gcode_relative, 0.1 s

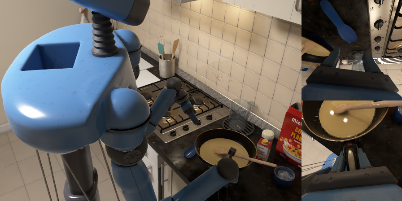R 459 1 129, 18 54 -82, 94 -33 -1, 39. L 416 386 167, 49 -2 -87, 4 100 0, 70. Base. Camera 108 -810 1066, 6 84 -55, 100 -8 -2

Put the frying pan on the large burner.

T1 G91 G1 X0.0 Y0.0 Z0.0 A0.0 B0.0 C0.0 S0.0
M100 (base) -1.2 3.1 0.0
